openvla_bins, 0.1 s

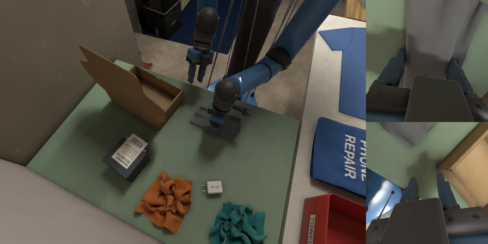R 52 -180 765, -15 77 62, -88 19 -44, 36. L 142 7 767, 2 46 89, 43 -80 41, 74. Base. Camera 702, -2 -47 -88

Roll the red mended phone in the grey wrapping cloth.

128 128 128 128 128 128 97 129 127 126 128 127 126 174 128 128 128
